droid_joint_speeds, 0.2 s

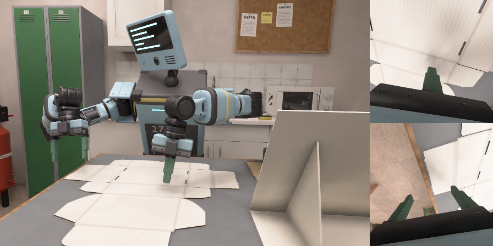R joints 88 53 -36 115 72 -103 48, 526 -298 58, 30 13 -94, 2 99 14, 94. L joints 129 15 -94 71 -85 78 -126, 629 43 37, 13 -15 -98, 4 99 -15, 0. Torso joints 330. Base. Camera 1279 123 300, -99 -5 -15, -5 100 2

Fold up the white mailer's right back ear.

[0.91, -0.57, -1.05, -0.84, 0.13, -0.03, 0.15, 0.17, 0.00, 0.00, 0.00, -0.01, 0.00, 0.00, -0.01, 1.00, -0.001, 0.000, 0.000, 0.00]
